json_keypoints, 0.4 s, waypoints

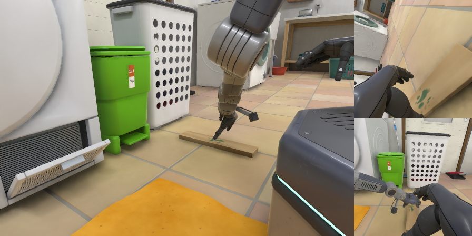R 365 -43 329, -5 66 -75, 87 40 30, 96, tips 15 -12 123, 21 106 124, 4 106 125, -13 107 122, -28 104 102. L 589 157 66, 34 27 -90, -69 72 -4, 94, tips 15 7 124, 21 -101 126, 4 -102 125, -13 -102 122, -28 -101 104. Camera -213 478 386, 94 -16 -29, -17 -99 -2
{"right": {"points": [370.5, -122.6, 418.5, 314.7, -66.6, 311.1, 415.1, -20.0, 346.0], "thumb": [14.9, -12.0, 123.1], "index": [21.1, 105.6, 124.2], "middle": [3.9, 106.3, 125.3], "ring": [-12.6, 106.7, 121.6], "little": [-28.1, 104.3, 102.2]}, "left": {"points": [548.7, 124.5, 174.2, 550.2, 198.3, 63.8, 628.7, 116.2, 68.6], "thumb": [15.1, 7.3, 124.1], "index": [21.1, -101.2, 125.5], "middle": [4.0, -101.5, 125.2], "ring": [-12.5, -101.9, 121.6], "little": [-28.2, -101.3, 104.0]}}

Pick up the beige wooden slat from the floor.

{"right": {"points": [370.5, -122.7, 418.4, 314.9, -66.7, 311.1, 415.2, -20.2, 346.0]}, "left": {"points": [548.7, 118.3, 132.0, 554.1, 188.1, 21.8, 625.0, 113.9, 26.1], "thumb": [15.2, -1.9, 125.1], "index": [21.0, -95.7, 126.2], "middle": [4.0, -97.5, 125.2], "ring": [-12.5, -97.9, 121.6], "little": [-28.1, -98.3, 106.0]}}
